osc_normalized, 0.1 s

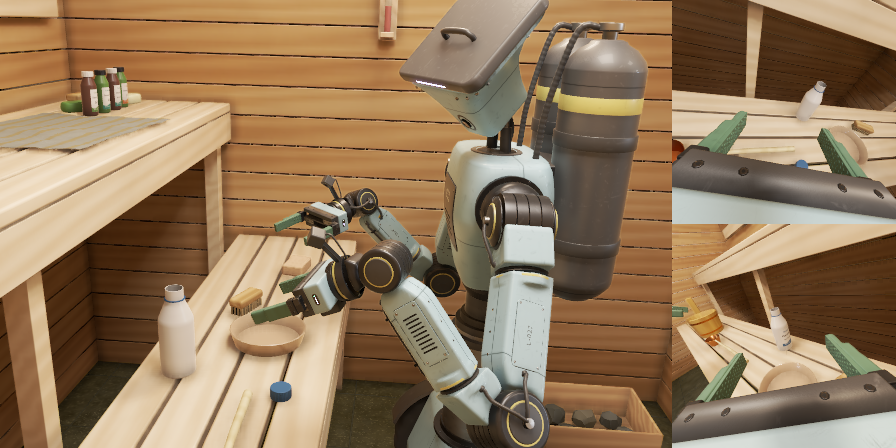R 441 -133 236, 74 65 -20, 66 -75 0, 110. L 426 316 269, 85 -29 -45, -29 -96 7, 99. Camera 296 1260 707, 3 -95 -30, -100 -4 3

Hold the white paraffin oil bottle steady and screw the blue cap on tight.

[0.052, 0.071, -0.037, -0.009, 0.008, -0.006, -1.00, 0.008, -0.061, -0.056, -0.002, 0.098, 0.018, -0.75]
